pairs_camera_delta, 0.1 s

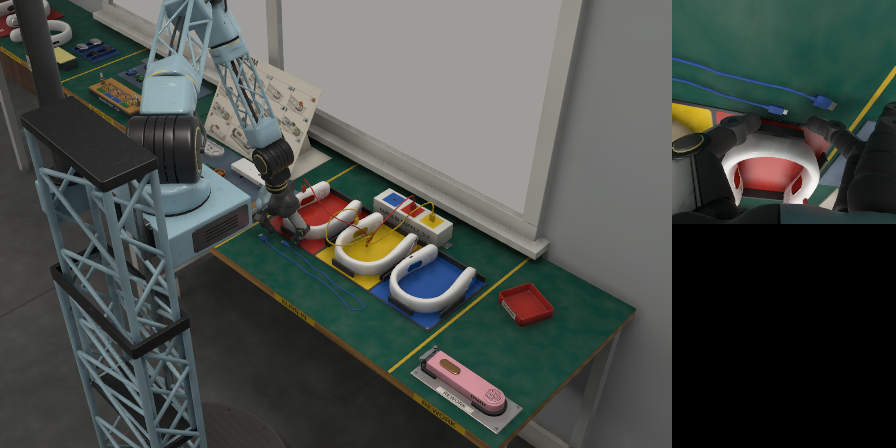R -148 29 2317, 5 73 69, -83 -35 43, 60, tips 0 -43 167, 30 125 157, 0 40 169, -30 122 159. Base. Camera 1489, 0 -78 -62

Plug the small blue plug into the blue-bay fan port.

position x=+0 y=+5 z=+4 grip=+1 thumb thumb_x=+0 thumb_y=-1 thumb_z=+0 index index_x=+0 index_y=-1 index_z=+0 middle middle_x=+0 middle_y=+0 middle_z=+0 ring ring_x=+0 ring_y=+3 ring_z=-3 | base forward=+0 left=+0 turn_left=+0.0
